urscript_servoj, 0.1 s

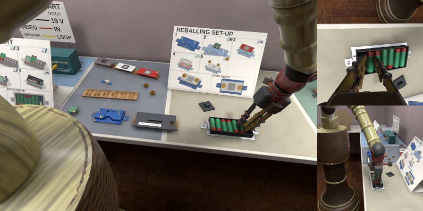R joints 42 64 17 56 11 55 113, 578 -432 38, -3 25 -97, -29 92 24, 29. Torso joints 356. Base. Camera 19 -302 569, 67 28 -69, 41 -91 2
servoj([0.7322, 1.1112, 0.2954, 0.9740, 0.1970, 0.9574, 1.9772])
rq_move(200)
set_torso([0.356])
set_base([0.000, 0.000, 0.0000])

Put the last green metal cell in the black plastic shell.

servoj([0.7314, 1.1108, 0.2987, 0.9770, 0.1998, 0.9511, 1.9766])
set_base([0.000, 0.000, -0.0001])
